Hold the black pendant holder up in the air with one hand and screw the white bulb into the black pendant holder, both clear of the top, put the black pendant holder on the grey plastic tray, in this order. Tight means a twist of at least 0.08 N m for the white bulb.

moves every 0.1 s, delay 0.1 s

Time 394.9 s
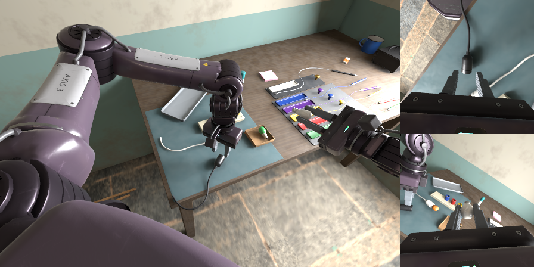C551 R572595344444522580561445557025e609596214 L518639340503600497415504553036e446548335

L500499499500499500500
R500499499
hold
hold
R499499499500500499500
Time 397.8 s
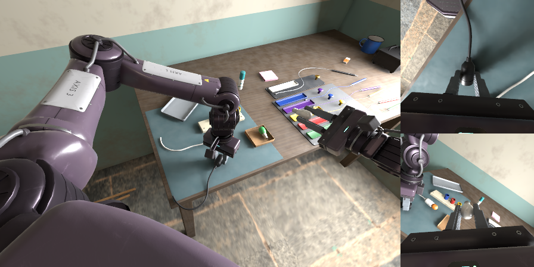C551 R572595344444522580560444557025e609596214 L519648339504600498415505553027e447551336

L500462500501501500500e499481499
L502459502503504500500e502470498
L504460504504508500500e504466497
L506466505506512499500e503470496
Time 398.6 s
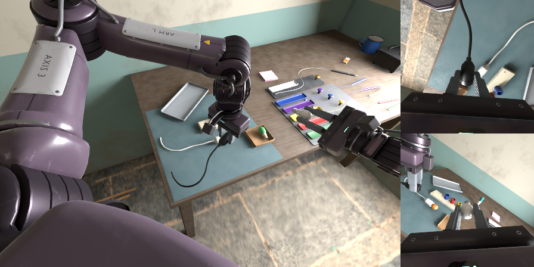C551 R572595344444522580560444557025e610596214 L523620344509599512433497574027e446531333

L512482510510516498500
L513483510510516498500
L514484510510516498500
L515486511510516498500
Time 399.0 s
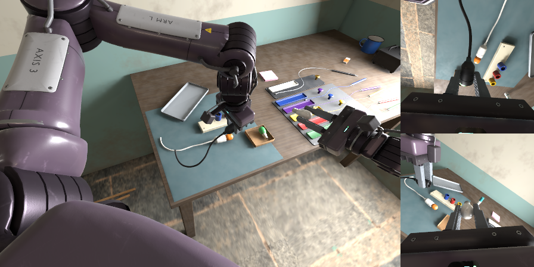C551 R572595344444522580560444557025e609596214 L529613349516596524453487587027e446527332

L516488511510516498500
L516489510510516498500
L516489510510516497500
L516490510509516497500
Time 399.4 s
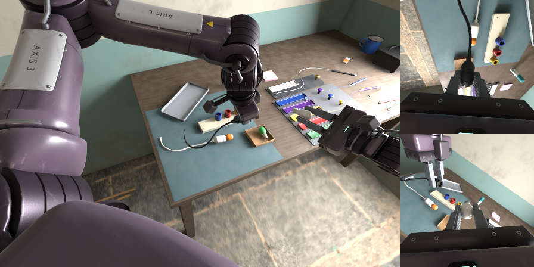C551 R572595344444522580560444557025e609596214 L536608353526591533475474593027e446526331

L517492509509516498500
L517493508510517498500
L517493507510517498500
L517493506510516498500
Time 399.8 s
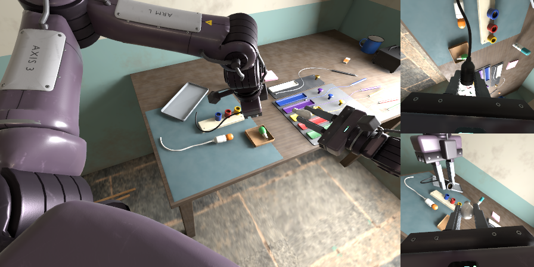C551 R572595344444522580560444557025e609596214 L544604358538585537499460592027e445527332

L517494504510516497500
L517495503510516497500
L517495502509516498500
L516495500509516498500
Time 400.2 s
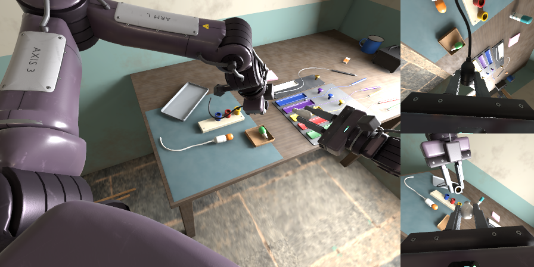C551 R572595344444522580560444557025e610596214 L552602360550578538519447583027e445528332

L515496499510517498500
L514496497510516498500e499500500
L513495495509516497500
L513494492509515497500
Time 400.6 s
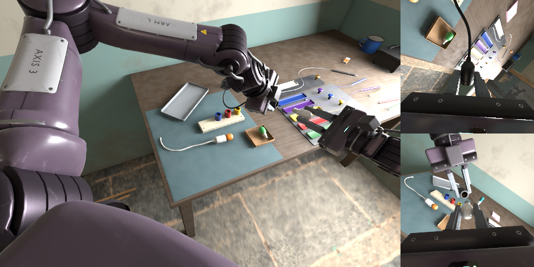C551 R572595344444522580560444557025e609596214 L559600360562571535536435567027e444529332

L511496491508513498500
L508497492505509499500
L505497493503505499500
L503498496502503500500
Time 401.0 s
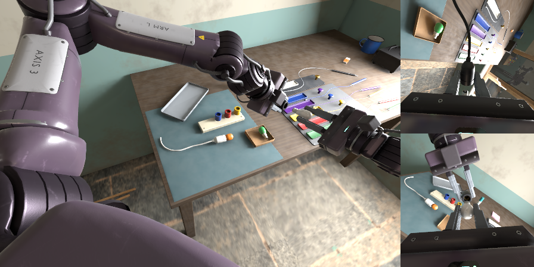C551 R572595344444522580560444557025e609596214 L564599357569566531545428553027e444530332

hold
L499499499500500500500
hold
hold
hold
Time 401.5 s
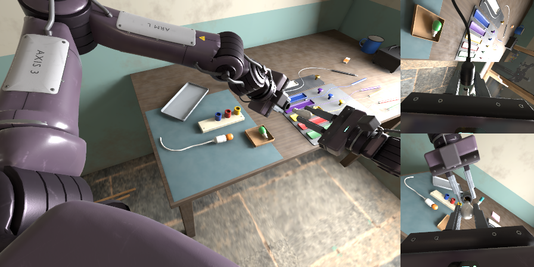C551 R572595344444522580560444557025e609596214 L564599356569565530546428551027e444529332

R497499501
R495500503
R494501506
R493501507500501500500
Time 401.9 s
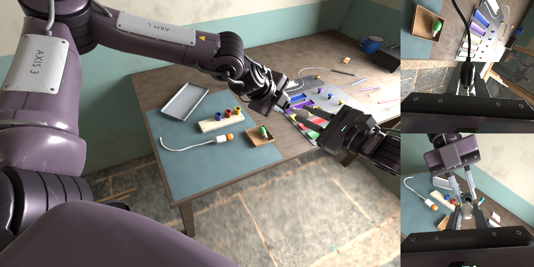C551 R571595346444522580560444557025e609596216 L564599356569565530546428551027e444529332

R494501506
R495501505e500498507
R495501505e502495507
R495501505e501495507
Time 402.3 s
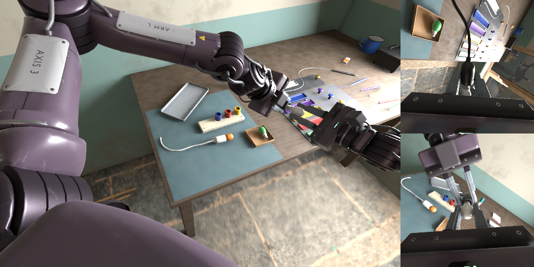C551 R568596349445522581560444557025e609595218 L564599356569565530546428551027e444529332

R496500504
R497500502
R498500500
hold
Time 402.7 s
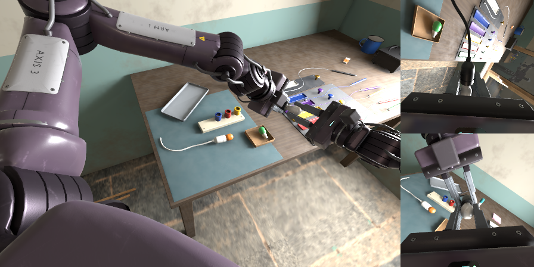C551 R567597350445522581560444557025e609595220 L564599356569566530546428552027e444530332

hold
hold
R499499499487505518500
R499500499474510537500
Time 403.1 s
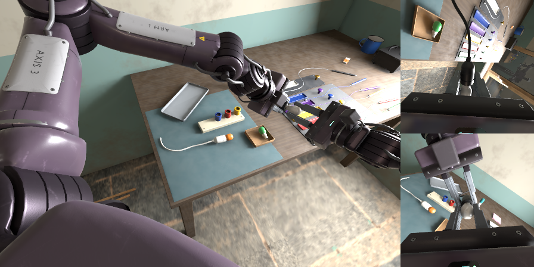C551 R567597350445523581568456559025e608596220 L564599356569565530546428552027e444530332

R498500500471511543500
R498500500470511543500
R498500499470511544500e484514510
R498500499470512544500
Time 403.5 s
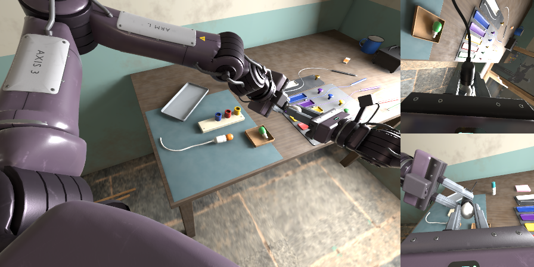C551 R567597350444523580581534547025e602601222 L564599356569566531546428552027e444529332

R498500499470512544500
R498500499470511544500
R498500500470511544500
R498500500470511544500e481510512
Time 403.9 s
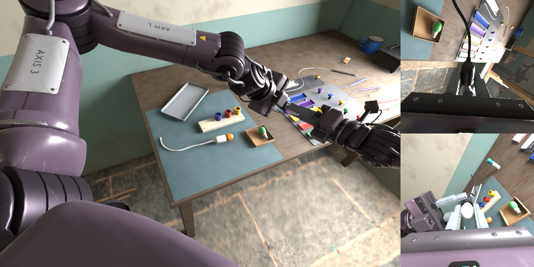C551 R567597350444522580542591504025e596606225 L564599356569566531546428551027e444529332

R498500499470511544500
R498500499470511544500
R498500499470511544500
R498500499470511544500e481507511
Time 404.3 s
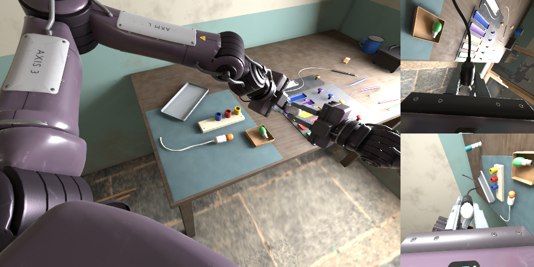C551 R567597350443521580475588459025e588610229 L564599356569566531546428551027e444529332

R498500499470512544500
R498500500470512544500
R498499500470511543500
R498499500470511544500
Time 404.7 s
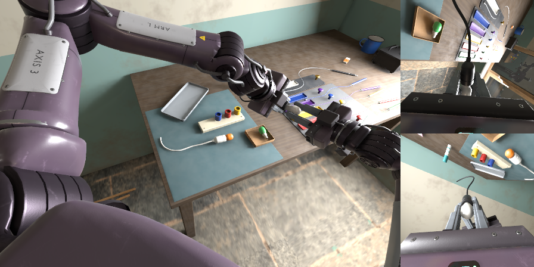C551 R567597350444521580425528440025e580613233 L564599356569566530546428551027e444529332

R498500499470512544500e492501505
R498500499470512544500e500499500
R499500499470511544500
R499500499470511544500e498499503
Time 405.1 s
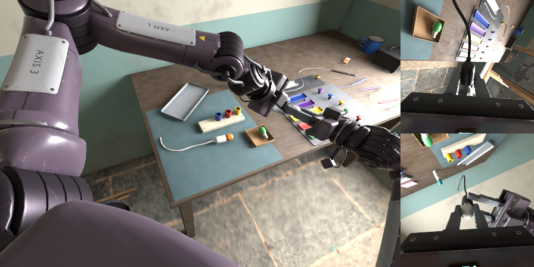C551 R567597350445521581423449461025e578613234 L564599356569566530546428551027e444529332

R498500500470511544500e500500502
R498499500470511543500e501500502
R498499499470512544500e501499501
R498499499470512544500e499499502
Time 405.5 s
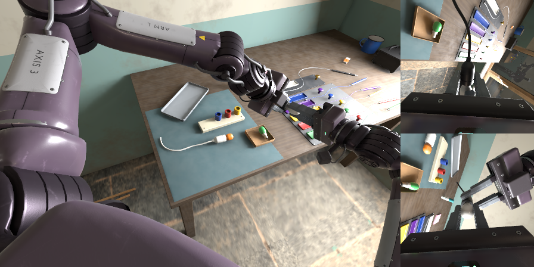C551 R567597351445522581473404507025e578613233 L564599356569566530546428551027e444529332

R499499499471511543500e501498502
R499499499473511540500
R500499498483507526500
R500499497
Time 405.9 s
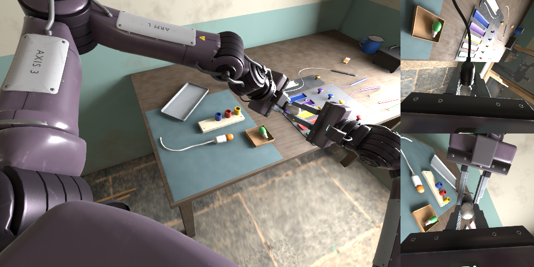C551 R567597350445522581528414543025e576613235 L564599356569565530546428551027e444529332

hold
R500498497
hold
R500499498
R500499498501500500510
R500499498500500500508
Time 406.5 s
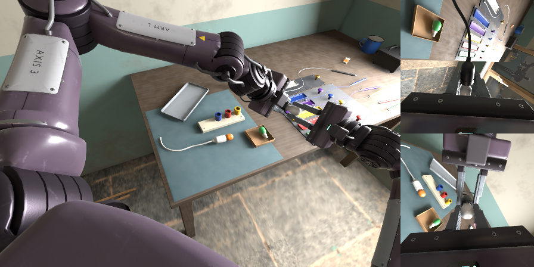C551 R567597350446522581529414543025e576614234 L565599356569565530546427551027e444529332

hold
hold
R500499498503499498500
R500499499513495483500
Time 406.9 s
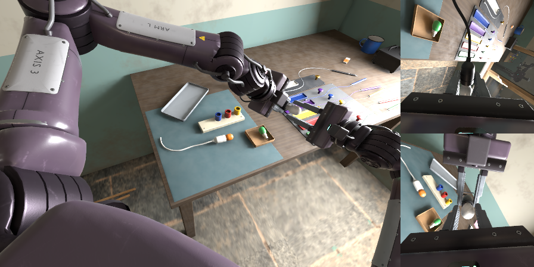C551 R567596350445522581528414542033e576614234 L564599356569565530546428552027e444530332

R500499499523491466500
R500499498527489459500
R500499498528488459500
R500499499528488459500
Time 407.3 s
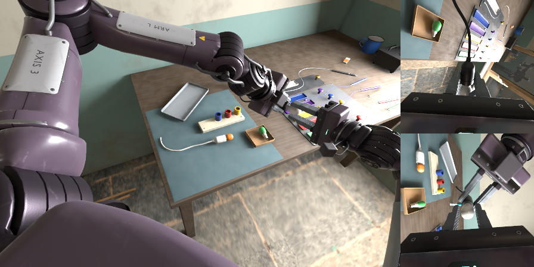C551 R567597350445522580469405505033e583612231 L564599356569565530546428552027e444530332

R500499499528489459500
R500499498529489458500
R500500498529489458500
R500499499528489459500
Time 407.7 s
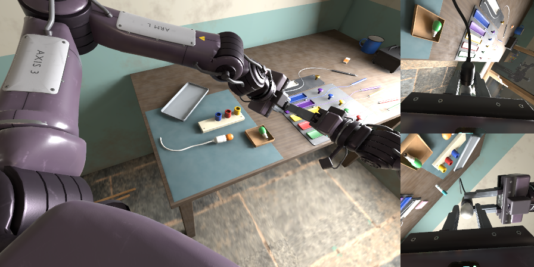C551 R567597350445522581423450461033e590610227 L564599356569565530546428552027e444530332

R499499499528489459500
R499499498528488458500
R500500498528489459500
R500499499528489459500
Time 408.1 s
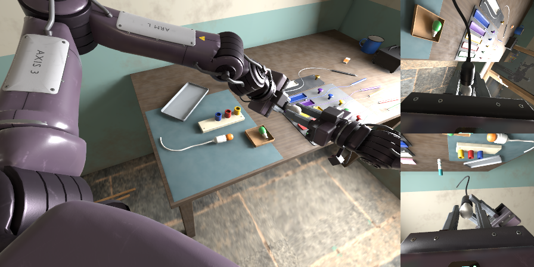C551 R567597350445522581423524441033e597605223 L564599356569565530546428552027e444530332

R499499499528489459500
R500499499528489459500
R500499498528489459500
R499499498529489458500
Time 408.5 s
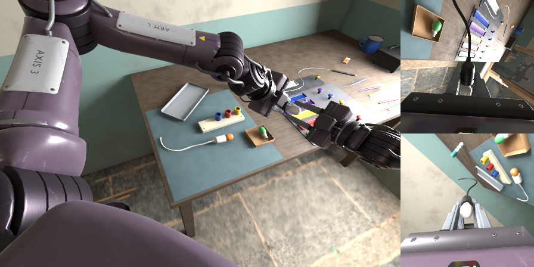C551 R567597350445522581468584455033e604600221 L564599356569565530546428552027e444530332

R499499499529489458500
R500499499528489459500
R500499499528489459500
R499499499528489459500
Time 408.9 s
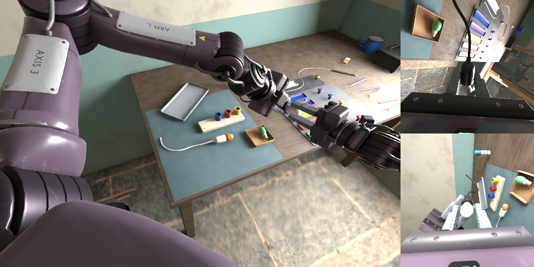C551 R567597350446522581533594497033e610594219 L564599356569565530546428552027e444530332

R499499499528489459500
R499499498529489459500
R500499498529489459500
R500499499528489458500
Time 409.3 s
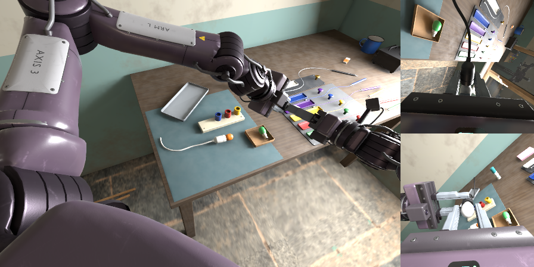C551 R567597350445521581578548540033e614588218 L564599356569565530546428551027e444530332

R499499499528489459500
R499499499528489459500
R499499499526490462500
R499499499517494476500
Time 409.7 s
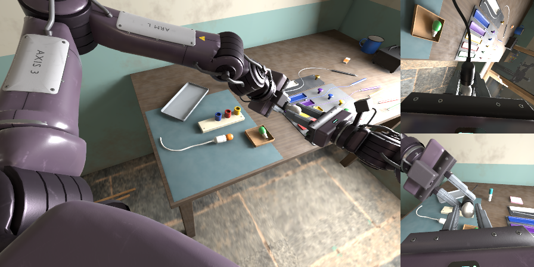C551 R567596350445521581577476559033e617582218 L564599356569565530546428552027e444530332

R500499499506498492500
hold
R499499499500500500493
hold
hold
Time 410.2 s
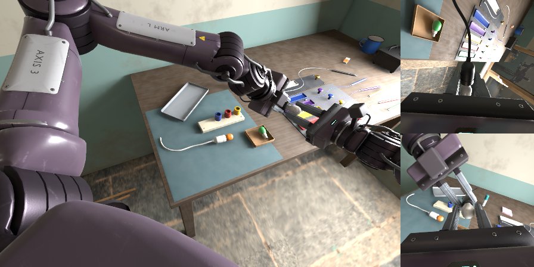C551 R567596350445520581574467559033e617581218 L564599356569565530546428552027e444530332

hold
hold
R499500498500500500493
hold
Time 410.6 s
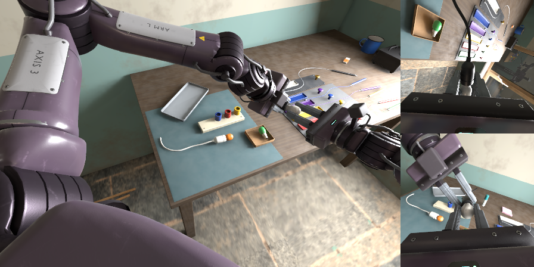C551 R567596350445520581574467558025e617582217 L564599356569566530546428551027e444530332

hold
R499499499497500503500
R499499499487504518493
R499500499477509534500
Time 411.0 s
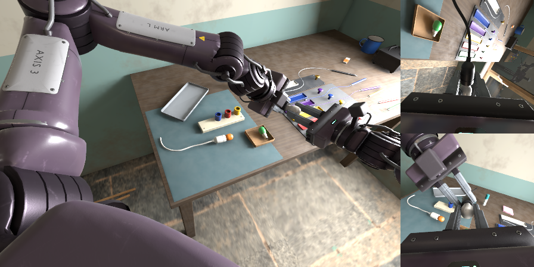C551 R567596350445521581579481558025e617582218 L564599356569566530546428552027e444529332

R499500498473510540500
R499499498472510541500
R498499499472511542500
R498500499472511542500
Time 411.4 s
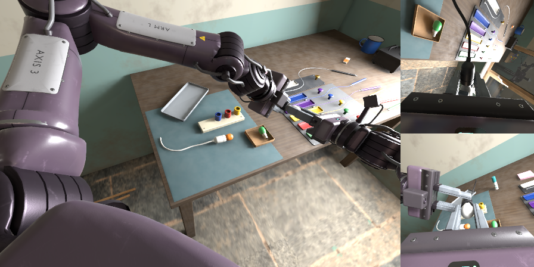C551 R567596350446521581576554536025e613588218 L564599356569566530546428551027e444529332

R498500499472510542500
R498499498472510542500
R498499498473510541500
R498499498473510542500
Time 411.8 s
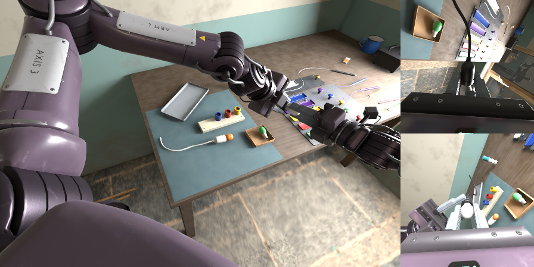C551 R567597350446522581528596493025e609594219 L564599356569566530547428551027e444529332

R498499499472510542500
R498499499472510542500
R498499499472511542500
R498499499472511542500
